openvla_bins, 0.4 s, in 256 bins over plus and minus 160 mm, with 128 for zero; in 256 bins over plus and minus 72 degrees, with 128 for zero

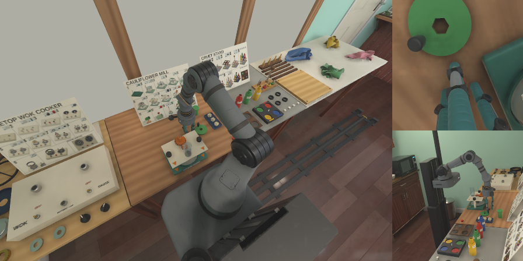R -54 14 993, 0 57 82, 73 56 -40, 42. Base. Head -31 55. Camera 839, 0 -57 -82

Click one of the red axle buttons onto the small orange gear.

128 128 128 128 128 128 20 128 128 128 128 128
